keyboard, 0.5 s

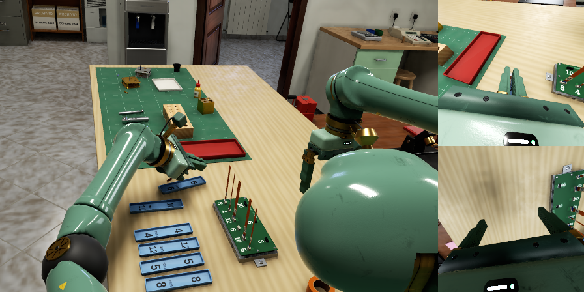R 280 437 667, 2 100 -7, -93 0 -36, 110. L 4 500 802, 67 51 54, 49 25 -84, 6. Camera 559, 5 48 87, 99 -10 0

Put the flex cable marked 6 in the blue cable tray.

L> f27
